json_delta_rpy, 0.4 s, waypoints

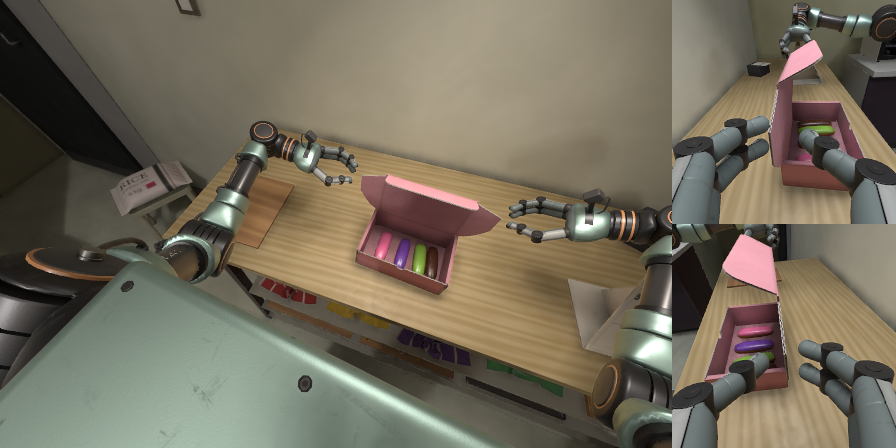R 602 -210 218, 7 89 -45, 100 -7 0, 26, tips 0 -22 146, 12 21 147, -12 21 147. L 582 200 219, 14 -96 -24, -99 -12 -11, 26, tips 0 22 146, 12 -21 146, -12 -21 147. Base. Camera 120 29 696, 51 23 -83, 41 -91 0

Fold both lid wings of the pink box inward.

{"right": {"position": {"x": -0.3, "y": -0.8, "z": -0.2}, "rotation": {"roll": 0.1, "pitch": 0.0, "yaw": 0.0}, "thumb": {"thumb_x": 0.0, "thumb_y": -0.2, "thumb_z": -0.1}, "index": {"index_x": 0.0, "index_y": 0.0, "index_z": -0.1}, "middle": {"middle_x": 0.0, "middle_y": 0.0, "middle_z": 0.1}}, "left": {"position": {"x": 20.9, "y": -0.1, "z": -5.1}, "rotation": {"roll": 9.4, "pitch": 7.6, "yaw": -2.0}, "grip": 0.20, "thumb": {"thumb_x": 0.0, "thumb_y": -0.8, "thumb_z": 0.0}, "index": {"index_x": 0.0, "index_y": 0.5, "index_z": -0.1}, "middle": {"middle_x": 0.0, "middle_y": -0.7, "middle_z": 0.0}}, "base": {"forward": -0.2, "left": -0.9, "turn_left": 0.0}}
